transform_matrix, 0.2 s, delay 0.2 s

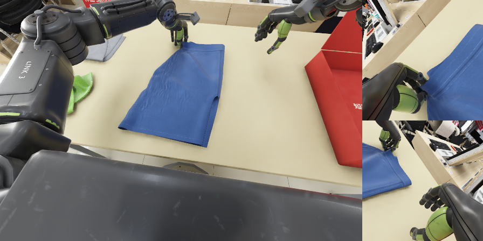R 578 -209 117, 6 4 -100, 85 53 7, 50, tips 15 14 125, 21 79 126, 4 79 125, -13 80 122, -28 82 109. L 667 98 14, 0 -1 -100, -97 24 0, 0, tips 15 -48 120, 29 -53 124, 4 -60 125, -12 -53 121, -28 -55 109. Base. Head 9 63. Camera 84 8 427, 45 7 -89, 15 -99 0
right matrix: -0.529 0.847 0.058 0.578 0.849 0.527 0.045 -0.209 0.008 0.073 -0.997 0.117; gripper: 0.050; thumb: 0.015 0.014 0.125; index: 0.021 0.079 0.126; middle: 0.004 0.079 0.125; ring: -0.013 0.080 0.122; little: -0.028 0.082 0.109
left matrix: -0.239 -0.971 -0.001 0.667 -0.971 0.239 -0.010 0.098 0.010 -0.001 -1.000 0.014; gripper: 0.000; thumb: 0.015 -0.048 0.120; index: 0.029 -0.053 0.124; middle: 0.004 -0.060 0.125; ring: -0.012 -0.053 0.121; little: -0.028 -0.055 0.109
base: 0.000 0.000 0.000
head: 0.149 1.101

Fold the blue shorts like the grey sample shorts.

right matrix: -0.529 0.847 0.057 0.578 0.849 0.527 0.045 -0.209 0.008 0.072 -0.997 0.117; ring: -0.012 0.079 0.122; little: -0.028 0.081 0.109
left matrix: -0.228 -0.974 0.013 0.666 -0.974 0.228 -0.007 0.093 0.004 -0.014 -1.000 0.024; thumb: 0.019 -0.072 0.106; index: 0.019 -0.037 0.117; middle: 0.005 -0.049 0.121; ring: -0.012 -0.052 0.121; little: -0.027 -0.055 0.109
